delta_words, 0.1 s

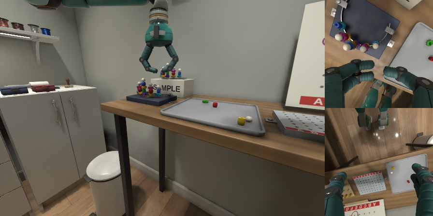R 170 -128 132, 0 100 0, -70 0 71, 126, tips 0 -75 146, 12 74 147, -12 74 147. L -10 2 438, 1 100 1, 99 0 -17, 15, tips 0 17 129, 12 -16 130, -12 -16 130. Base. Camera 917, 0 28 96, 100 0 0

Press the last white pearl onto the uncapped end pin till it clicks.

R right 0 tipaway 0 L right 47 down 3 near 38 cw 21 open 1t500500500i500500500m500500500 B500500500
